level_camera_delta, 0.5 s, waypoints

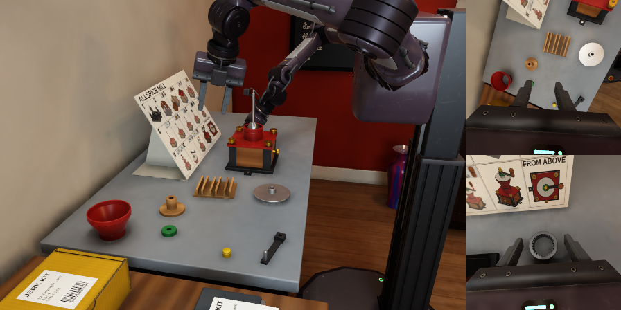R 21 515 1395, -63 77 14, 23 0 97, 76. L -50 250 861, -20 95 24, 98 19 5, 42. Base. Camera 553, 0 40 92, 100 1 0

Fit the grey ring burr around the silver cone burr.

R500510500500500500460 L500500500 B500500500
